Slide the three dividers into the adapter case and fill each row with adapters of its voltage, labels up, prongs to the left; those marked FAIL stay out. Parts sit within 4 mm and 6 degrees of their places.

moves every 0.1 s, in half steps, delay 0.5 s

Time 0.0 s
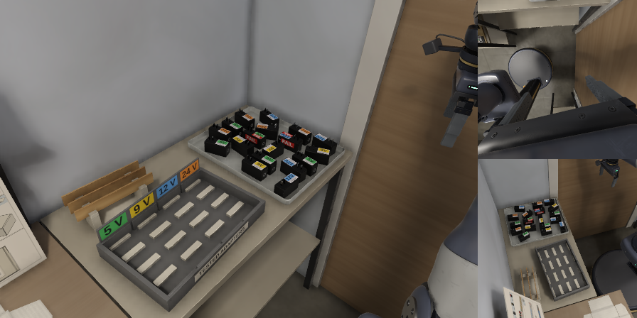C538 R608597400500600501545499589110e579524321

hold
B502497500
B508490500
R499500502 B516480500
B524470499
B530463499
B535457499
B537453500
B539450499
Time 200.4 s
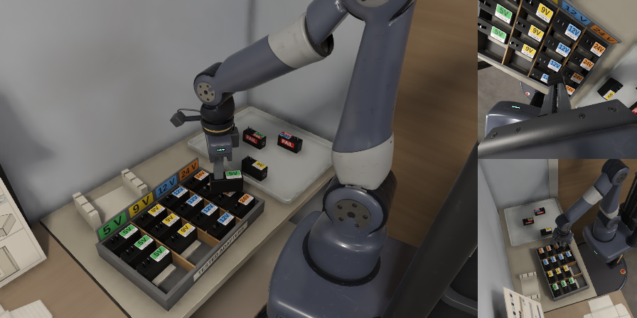C538 R491638405500600501479500598006e547524376

R449512394500456500500
R453526406499460502500
R462540426497466501500
R479548455497478501500
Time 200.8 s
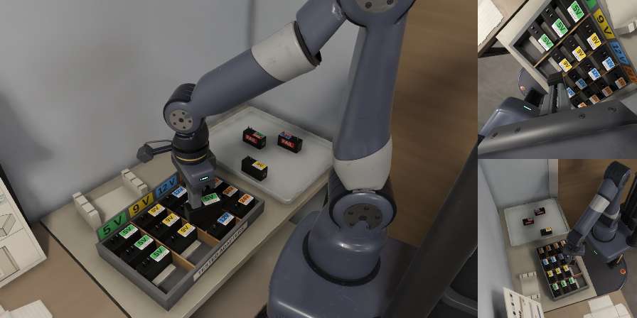C538 R480638381500600501448499585006e543524372

R492544483499490502500
R498526499
hold
R501498503500500500500
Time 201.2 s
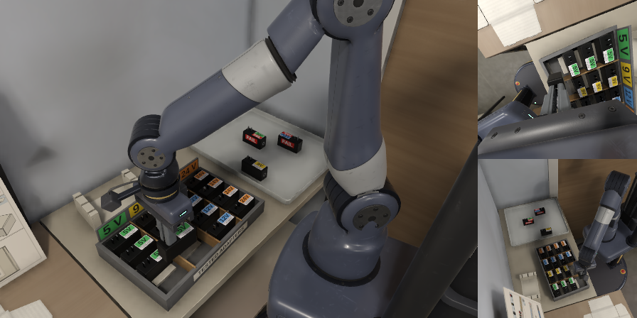C538 R469642360500600501424500565006e533526367

R502498501
hold
hold
R502500504
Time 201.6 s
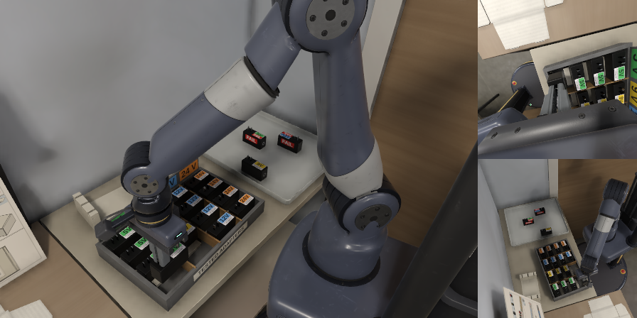C538 R467650356500600500420500560006e525529364

hold
hold
hold
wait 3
R498512503
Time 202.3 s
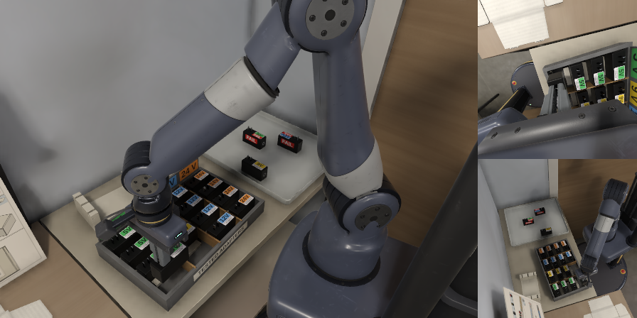C538 R467650356500600500420500560006e525529364

R497528505
R498540503
R501542503
R502542501
R502540501
R502532501
R502520501
R502510501
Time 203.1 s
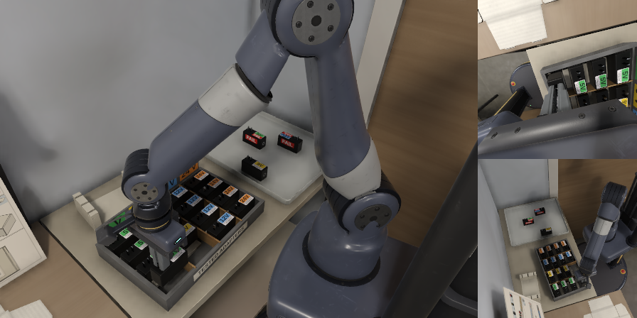C538 R467655357500600500420500560006e520531364

hold
hold
R502498501
hold
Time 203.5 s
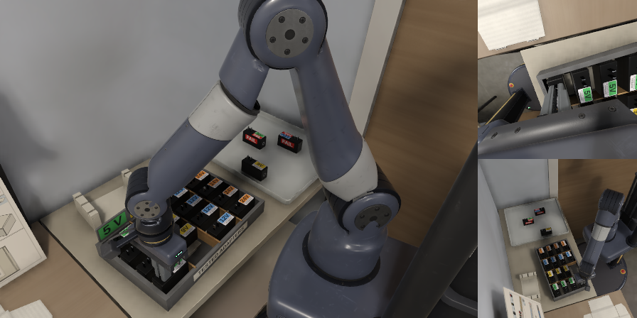C538 R467664357500600500420500560006e514535363

hold
hold
R502500501500500500510
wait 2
R502498501
R502490501
R502474501
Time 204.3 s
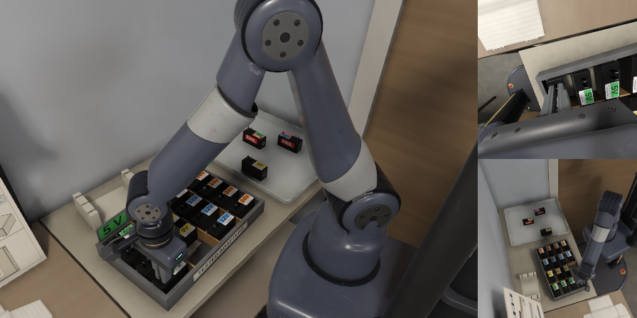C538 R467665357500600500420500560006e513536363

R508456510500506500500
R517438532500520500500
R531438560500534500500
R545456586500544500500
